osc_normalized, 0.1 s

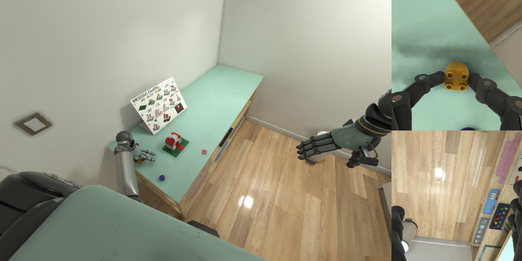R 491 -317 399, 0 0 -100, 0 100 0, 126, tips 0 -75 145, 23 74 147, 0 74 147, -23 74 147. L 391 519 26, -1 0 -100, -51 86 0, 25, tips 0 22 144, 23 -94 136, 0 -21 146, -23 -95 136. Base. Head 20 49. Camera 128 27 799, 62 22 -76, 34 -94 0

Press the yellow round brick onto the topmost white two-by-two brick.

[0.000, 0.000, 0.000, 0.000, 0.000, 0.000, -1.00, 0.000, 0.000, 0.000, 0.000, 0.000, 0.000, 0.000, 0.000, 0.000, 0.000, 0.000, 0.000, 0.000, -0.001, 0.023, 0.000, 0.000, 0.000, 0.84, 0.000, 0.000, 0.000, 0.000, 0.006, 0.003, 0.000, 0.000, 0.000, 0.000, 0.010, 0.005, 0.000, 0.000, 0.000, 0.000, 0.000]
